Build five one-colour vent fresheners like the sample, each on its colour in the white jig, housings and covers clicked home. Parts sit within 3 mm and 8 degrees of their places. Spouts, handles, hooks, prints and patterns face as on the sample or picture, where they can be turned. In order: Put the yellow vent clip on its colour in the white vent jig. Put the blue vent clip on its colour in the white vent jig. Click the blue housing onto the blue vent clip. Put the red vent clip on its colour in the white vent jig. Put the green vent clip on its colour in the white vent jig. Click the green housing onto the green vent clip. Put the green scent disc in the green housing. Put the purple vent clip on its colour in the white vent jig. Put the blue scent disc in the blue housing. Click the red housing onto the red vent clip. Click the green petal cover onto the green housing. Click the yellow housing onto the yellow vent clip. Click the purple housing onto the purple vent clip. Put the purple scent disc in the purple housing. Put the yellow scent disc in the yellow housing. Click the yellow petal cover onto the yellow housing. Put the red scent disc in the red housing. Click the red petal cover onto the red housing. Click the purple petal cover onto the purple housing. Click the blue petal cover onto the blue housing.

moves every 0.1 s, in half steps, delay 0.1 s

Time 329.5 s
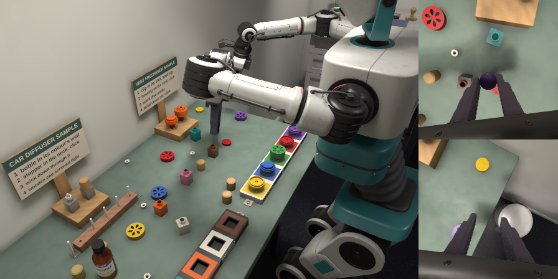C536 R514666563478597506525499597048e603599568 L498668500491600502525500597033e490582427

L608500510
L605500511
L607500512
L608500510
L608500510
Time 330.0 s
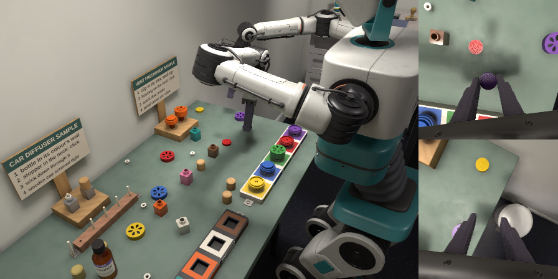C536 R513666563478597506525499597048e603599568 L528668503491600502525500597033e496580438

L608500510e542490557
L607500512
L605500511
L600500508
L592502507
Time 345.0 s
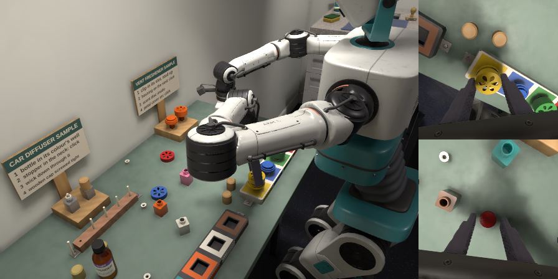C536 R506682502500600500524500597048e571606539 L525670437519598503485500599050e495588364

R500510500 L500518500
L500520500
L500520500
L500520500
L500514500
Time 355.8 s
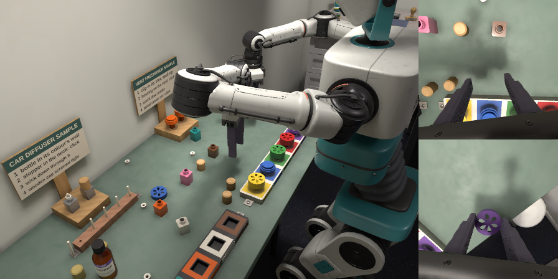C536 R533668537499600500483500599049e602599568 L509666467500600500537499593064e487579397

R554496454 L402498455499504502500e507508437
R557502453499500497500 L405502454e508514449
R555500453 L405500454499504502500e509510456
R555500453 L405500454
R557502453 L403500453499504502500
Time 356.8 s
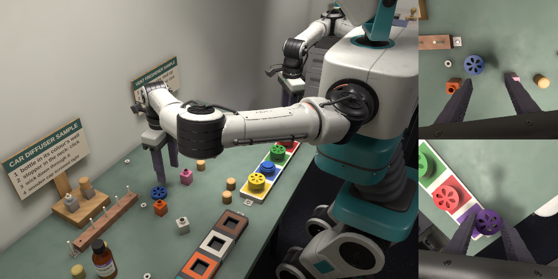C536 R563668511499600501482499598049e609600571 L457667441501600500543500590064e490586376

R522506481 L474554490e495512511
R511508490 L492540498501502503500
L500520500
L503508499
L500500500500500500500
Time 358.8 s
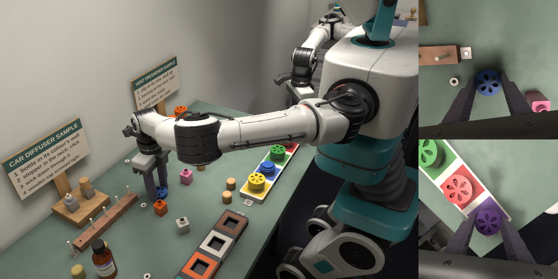C536 R569673506500600500484500599049e609603570 L450684438500600500544500590049e488592378

L500480500
L502458501500502500500
R500500500 L517436506500504500500
R500496500 L538428509500506500500
R500496500 L567446513500508500500
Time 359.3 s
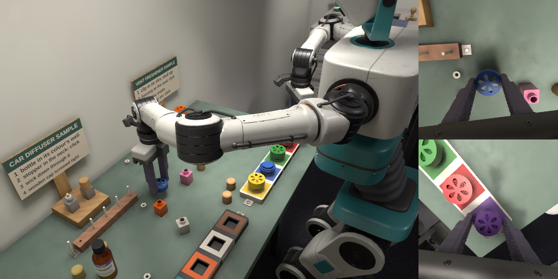C536 R569674506500600500483500599060e609604570 L453674439499600500546500589049e489589376

R500494500 L591472518499508497500e510480483
R500490500e501488503 L604490519499510497500
R501482503e500482500 L607498521501510498500
R502470505 L605502520501508498500
R506462511 L605502520499508497500
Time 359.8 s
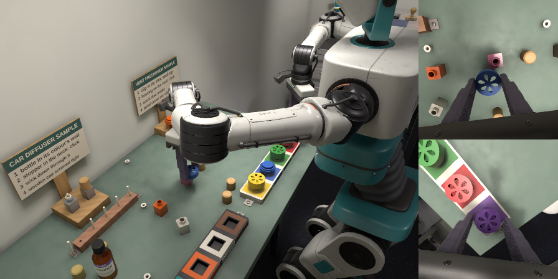C536 R569670507500600500483500599060e609601570 L478668443499600500553500585049e492584371

R510456522 L605500522499510497500
R512450532 L605500522501510498500
R515448535500498500500 L605500522501508498500
R516450536 L605500520501508498500
R516454536 L607500521501510498500
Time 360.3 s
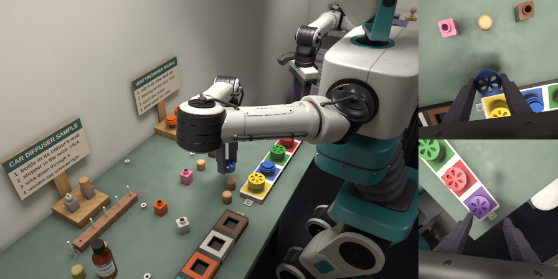C536 R572657514500600500482500598060e617595573 L507668449499600500560500580049e490583377

R515458534500500500540 L605502522501510498500e487482576
R511464529 L599502519498508499500e488480585
R509472524 L589500517501508498500e495484582
R506480516 L565504512501506498500
R504486511501500498500 L536508508
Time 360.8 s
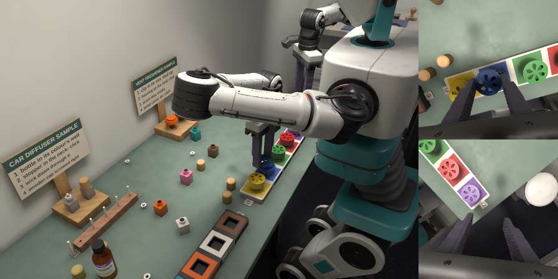C536 R576647522499600500482500598071e628590574 L533668454499600500566501575049e487578397

L515508505
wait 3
R500500500
hold
hold
L499506502
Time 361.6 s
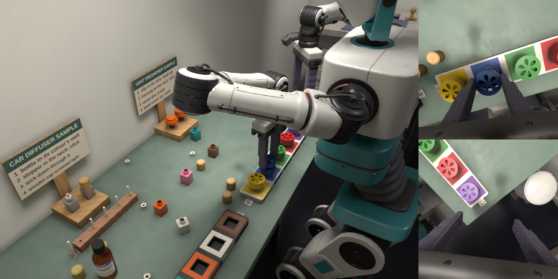C536 R576646523500600500482500598100e629590574 L536669454500600500567500575049e487579403

L499514502500498500500
L500516500
L498516499
L500518500
L500520500
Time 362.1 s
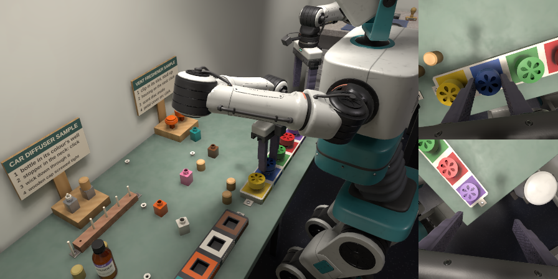C536 R576646523500600500482500598100e629590574 L536673454500600500566500575049e486581404

L500520500
L500522500
L500516500
L500508500500500500511
L500506500500498500500
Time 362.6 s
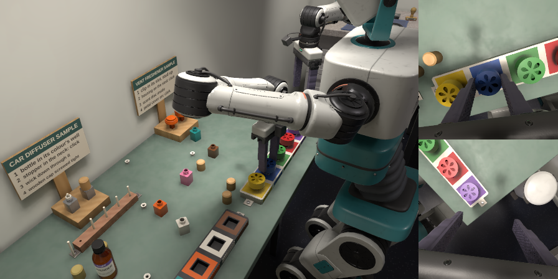C536 R576646523500600500482500598100e629590574 L536673454500600500566500575049e486581404

hold
L500504500
hold
hold
L500498500
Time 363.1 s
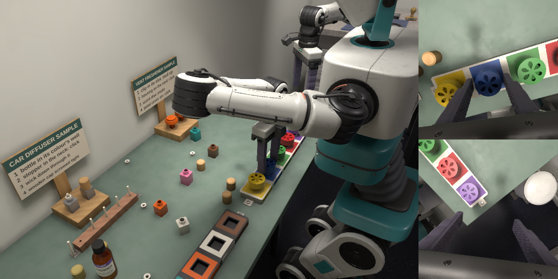C536 R576646523500600500482500598100e629590574 L536674454500600500565500576060e486582404

L499496502
L499494502
L496480500
L489464499
L471448502
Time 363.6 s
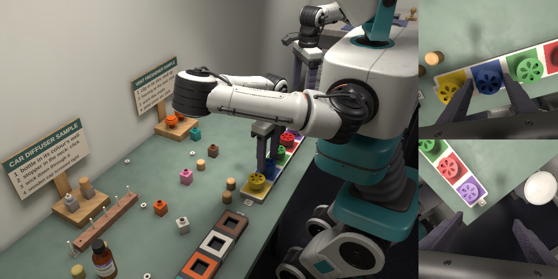C536 R576646523500600500482500598100e629590574 L535670455500600500565500576060e486580403

L448436503500502500540e511470443
L435434503e512476440
L429436505e511486443
L432440504498502499500e511488457
L437446504e510486469
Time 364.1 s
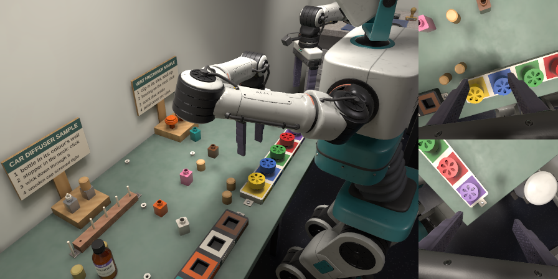C536 R576646523500600500482500598100e629590574 L520653456500600501566500575088e489574389

L453460502
L471474502
L486488502
hold
hold
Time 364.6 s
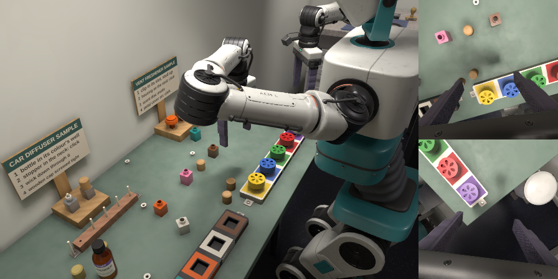C536 R576646523500600500482500598100e629590574 L511645456500600500567500575100e491572384

hold
hold
hold
hold
hold
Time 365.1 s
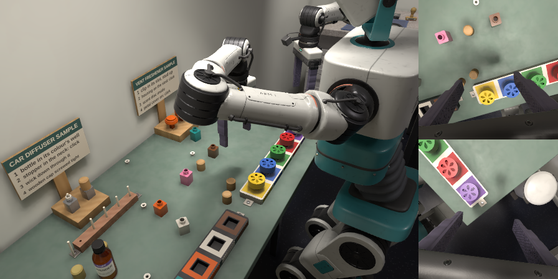C536 R576646523500600500482500598100e629590574 L511645456500600500567500575100e491572384

hold
hold
hold
hold
hold
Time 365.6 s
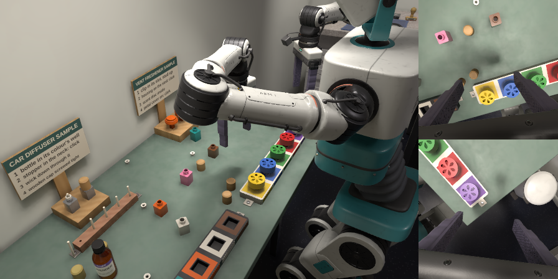C536 R576646523500600500482500598100e629590574 L511645456500600500567500575100e491572384

done
